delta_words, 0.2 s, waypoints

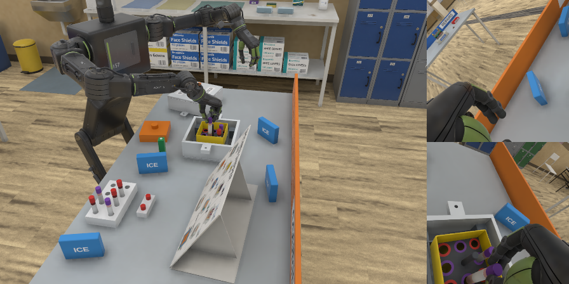R -24 703 1186, 0 100 0, 84 0 54, 10, tips 15 34 124, 24 59 125, 7 60 125, -10 43 56, -22 42 51. L 145 570 1457, 0 100 0, -77 0 64, 30, tips 15 -24 125, 23 -69 126, 6 -69 125, -10 -40 66, -22 -39 59. Base. Camera 865, -1 57 82, 100 1 0

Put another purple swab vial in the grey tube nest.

R left 1 down 7 tipnear 1 ccw 1 tipright 1 close 10t501511497i499494498m500494498r499500500l500500500 L right 0 open 1t500500500m500500500l500500500 B500500500
